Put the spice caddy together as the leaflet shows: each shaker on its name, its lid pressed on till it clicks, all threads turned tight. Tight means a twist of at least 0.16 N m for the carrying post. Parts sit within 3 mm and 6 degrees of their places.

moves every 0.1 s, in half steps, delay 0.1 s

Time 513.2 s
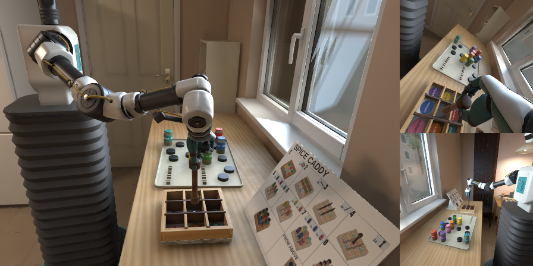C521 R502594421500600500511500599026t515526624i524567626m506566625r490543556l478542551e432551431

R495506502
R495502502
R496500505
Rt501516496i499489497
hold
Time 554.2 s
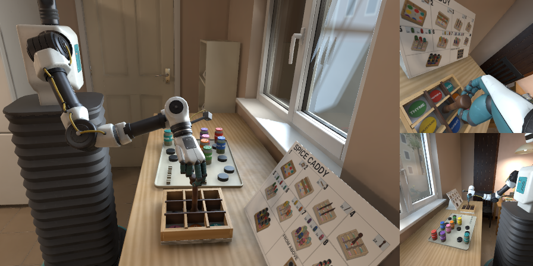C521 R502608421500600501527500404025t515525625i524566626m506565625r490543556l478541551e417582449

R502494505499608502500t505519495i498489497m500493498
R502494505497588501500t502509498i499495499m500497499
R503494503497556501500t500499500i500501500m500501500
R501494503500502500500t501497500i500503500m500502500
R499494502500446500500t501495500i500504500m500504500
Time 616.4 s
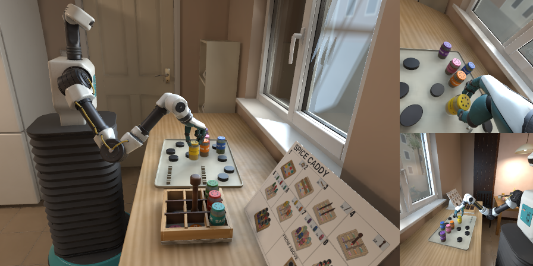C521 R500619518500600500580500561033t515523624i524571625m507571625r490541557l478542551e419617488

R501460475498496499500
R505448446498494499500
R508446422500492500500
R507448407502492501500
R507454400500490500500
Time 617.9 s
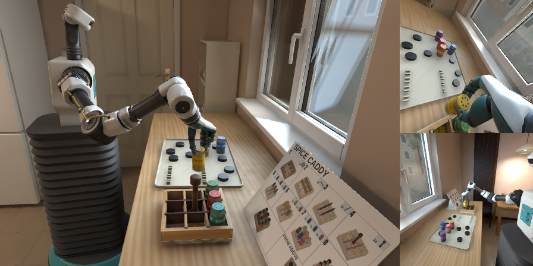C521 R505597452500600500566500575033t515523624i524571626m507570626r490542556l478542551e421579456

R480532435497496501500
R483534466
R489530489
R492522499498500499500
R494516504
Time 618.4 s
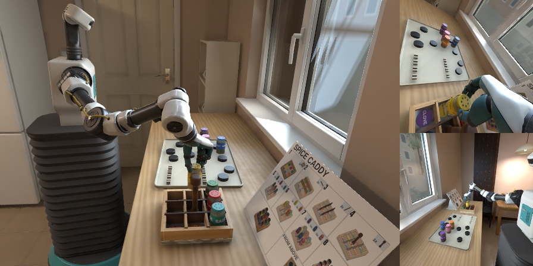C521 R502605437500600500564500577033t515523624i524571626m507570626r490542556l478542551e422576456

R494512504
R497508503
R497506503
R497502503
R495500502
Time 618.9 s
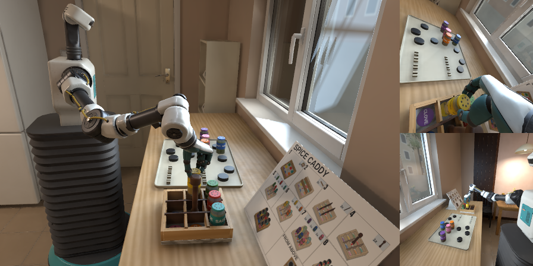C521 R502610437500600499564500577033t515523624i524571626m507570626r490542556l478542551e421578456

hold
hold
hold
R494496504
R494498504
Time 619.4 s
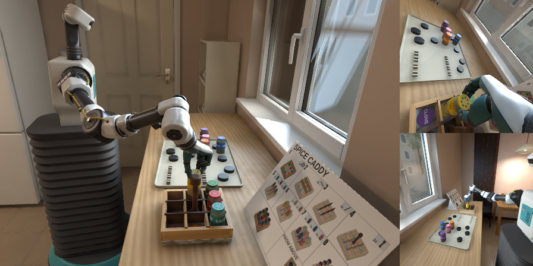C521 R502610437500600499564500577033t515523624i524571626m507570626r490542556l478542551e421578456

R494504504501500498500
R493512506501500496500
R492524505
R492532504
R494534504
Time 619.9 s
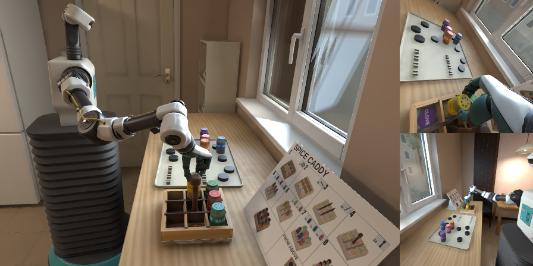C521 R501615438501600500564499577033t515523625i524571626m507570626r490542556l478542551e418579454

R496532505
R497522503
R495512502
R495504502
R495502502t501509498i500495499m499495498r500501500
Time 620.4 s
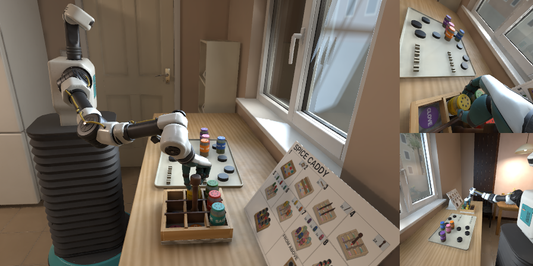C521 R501622438501600500564499577033t515523624i524571626m507570626r490542556l478542551e417582454

Rt500503500i500498500m500498500
R497502503t500499500i500501500m500501500r500499500
Rt500497500i500503500m501504500r500499500
Rt500495500i500505500m500505500
Rt500494500i500506500m500506500r500500503l500499504
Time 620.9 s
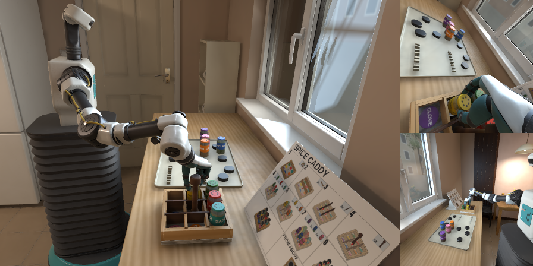C521 R501623438501600500564499577038t515520625i524573626m507573626r490542556l478542551e418582455

Rt500497500i500503500r500499504l500499503
Rm500501500r500499507l501498505
Rl500500503
Rr500500504l500500503
R493496502r500500502l500500502
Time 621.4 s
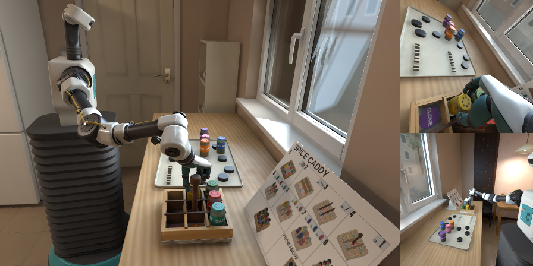C521 R501623438501600500564499577046t515516625i524577626m507577626r490540563l478540556e417582454

Rr500500502
Rl501500501
R496494505l501500501
hold
Rl500499501
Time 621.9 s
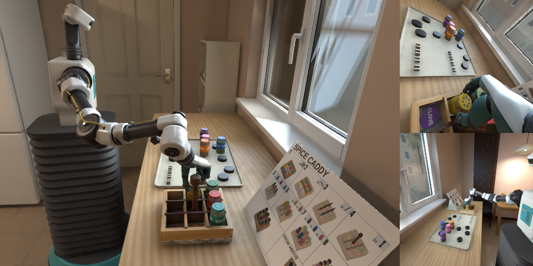C521 R501623438501600500564499577046t515516625i524577626m507577626r490541566l479540558e417582454

R497484503
R497464503500502500500
R505450521498508499500t500498500i500502500m500502500
R516448553498516499500
R525456582500522500500
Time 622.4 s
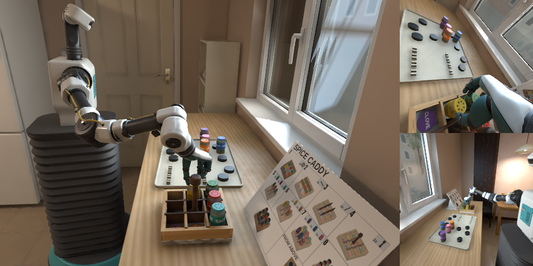C521 R503616441502600499567500574047t515516625i524578626m507578626r490540566l478539559e416581453

R529464599502526501500
R527472610500528500500
R521478615501530498500
R515484614501532498500
R510488615502532501500
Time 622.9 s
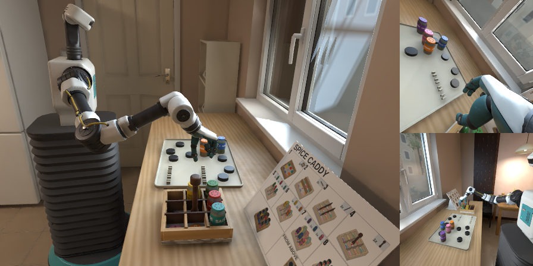C521 R510609467501600499583499556049t515515625i524579626m507579626r490540566l478539559e415586455

R509490619502534501500
R505492617500534500500
R501494618500534500500
R499498617500534500500
R497500616500534500500
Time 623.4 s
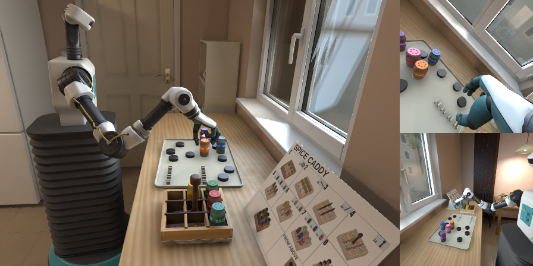C521 R511608497501600500596499528049t515515625i524579626m507579626r490540566l478539559e424605476

R497504616499534502500
R497510616499532502500
R498516614497530501500
R498526608497528501500
R502534599497526501500
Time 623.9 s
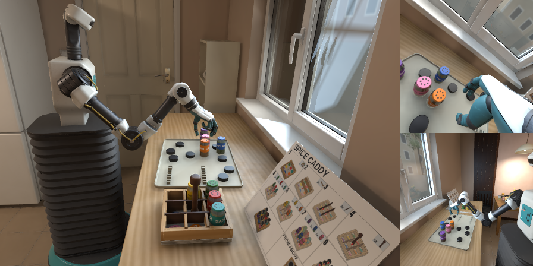C521 R511610527501600500600499499049t515515625i524579626m507579626r490540566l478539559e430616520

R503540572497520501500
R501540537498512499500
R498532510
R497514501
R497502501500500500500
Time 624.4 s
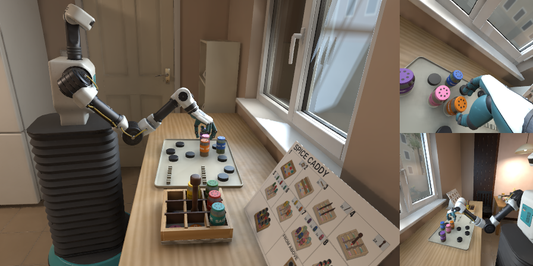C521 R512620539500600500599500486049t515515625i524579626m507579626r490540566l478539559e424618539

hold
hold
hold
hold
R500496500
R501496498
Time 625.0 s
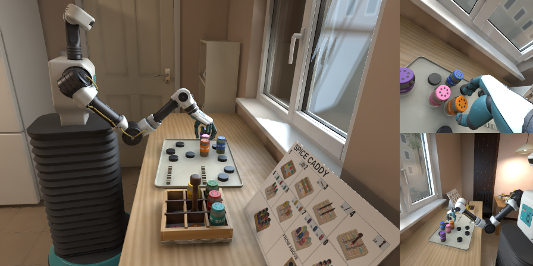C521 R512620540500600500599500486049t515515625i524579626m507579626r490540566l478539559e424618539

hold
hold
hold
R498506499
R501514498
R501518498
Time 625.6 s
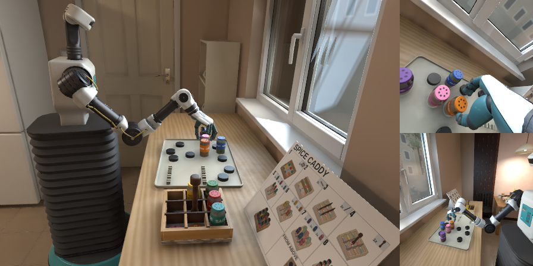C521 R513621539500600500599500486049t515515625i524579626m507579626r490540566l478539559e424618539

R498516499t500506500i500495500m500495500
R497510501
R497506503t500502500i500498500m500498500
Rt500507499i500496499m500496499r500500499l501500499
Rt500501500i500498500m500499500r500499500l501500500
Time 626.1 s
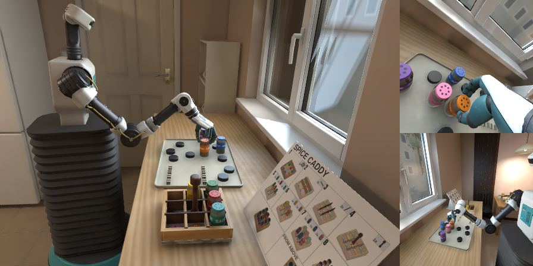C521 R513625539500600500599500486041t515519625i524575626m506575626r490540566l478539559e422620538

Ri500499500m500499500
Rt500498500i500495500m500495500r500500501l500500501
hold
Ri500494500m500495500
Rt500502500i500499500m500499500
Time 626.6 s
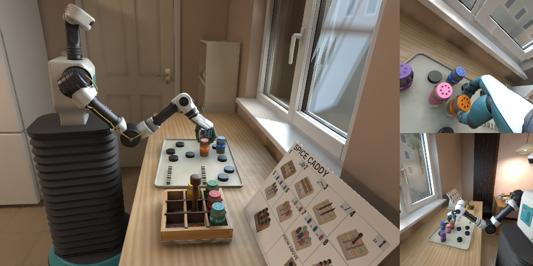C521 R513625539500600500599500486035t515519624i524569625m506569625r490540566l479539560e422620538

Rt501508499i499499499m500499499r500500499l500500499
Rt501513498i499497499m500497498r500500497l500500497
Rt501513498i499495499m500495498l501500497
Rr500500497
R497490501i499493499m500494499r500500497l501501497
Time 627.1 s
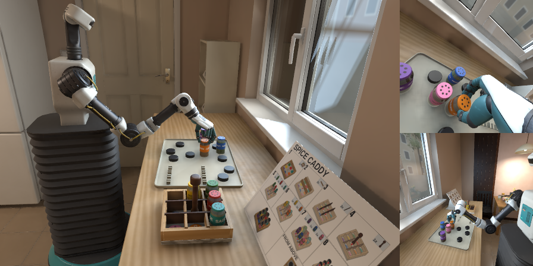C521 R513625539500600500599500486033t515522624i524569625m507569625r490540564l479539557e422620538

R497482501r500500497
R499472502t500511498m499494498r500500497l500500498
R497466501r500500497l500500498
R497468501
R497480501r500501497l500501498
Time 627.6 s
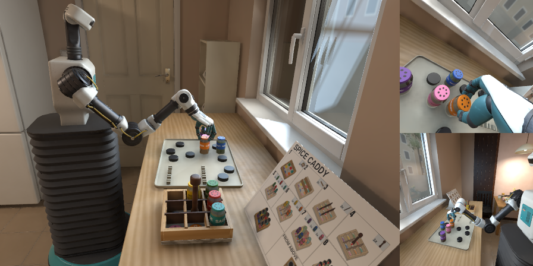C521 R513620539500600500599500486032t515521624i523569626m506568625r490540559l479540553e424618538

hold
hold
R500476489500502500500
R501456475500506500500r499501499l500501499
R506442445500512500500
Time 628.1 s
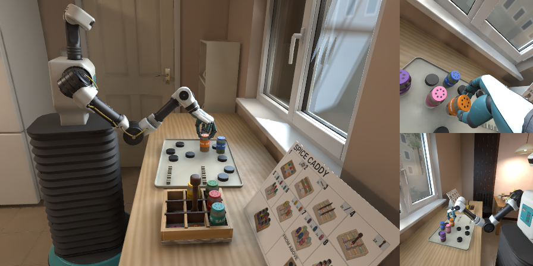C521 R513615536500600500599500484032t515521624i523569626m506568625r490541557l478541551e427616537

R509444420500514500500
R512446400501516498500r500502499
R511454397500516500500
R512456393500518500500
R513462396500518500500
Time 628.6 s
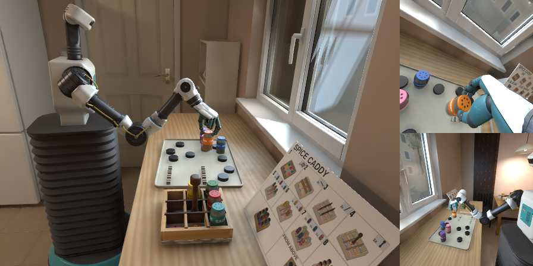C521 R516605514500600500596500472032t515521624i523569626m506568625r490543556l478541551e434611521

R514464394499518497500
R514468394499520497500
R515468392498520499500
R513470390498520499500
R513472392498518499500
